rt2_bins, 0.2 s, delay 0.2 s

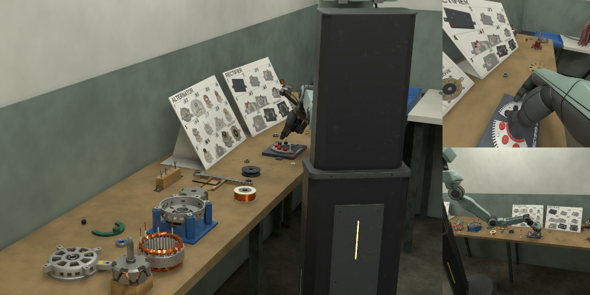R 842 12 66, 17 45 -88, 87 -48 -8, 14, tips 20 33 149, 20 80 150, 8 52 89, -13 49 80. Base. Camera -1744 479 884, 95 -8 -32, -8 -100 0

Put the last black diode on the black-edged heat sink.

0 107 158 133 127 127 131 224 128 128 128 128 128 128 128 128 128 128 128 128 128 128 128
